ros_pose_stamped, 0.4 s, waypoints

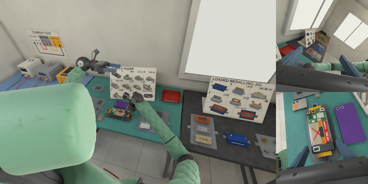R 685 172 55, -1 52 -85, 100 3 0, 80. L 688 189 465, 21 -97 -12, -91 -24 33, 110. Base. Camera 50 -183 916, 70 26 -67, 32 -95 -4
right_pose: {position: {x: 0.6851, y: 0.1723, z: 0.0546}, orientation: {x: -0.671, y: -0.691, z: -0.188, w: 0.192}}
right_gripper: {position: 0.0798}
left_pose: {position: {x: 0.6880, y: 0.1889, z: 0.4652}, orientation: {x: 0.654, y: -0.366, z: 0.440, w: 0.495}}
left_gripper: {position: 0.1100}
base: {forward: 0.0000, left: 0.0000, turn_left: 0.000}

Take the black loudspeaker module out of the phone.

right_pose: {position: {x: 0.6844, y: 0.1721, z: 0.0510}, orientation: {x: -0.670, y: -0.690, z: -0.188, w: 0.198}}
left_pose: {position: {x: 0.6877, y: 0.1889, z: 0.4652}, orientation: {x: 0.654, y: -0.367, z: 0.440, w: 0.494}}
base: {forward: 0.0000, left: -0.0004, turn_left: -0.001}
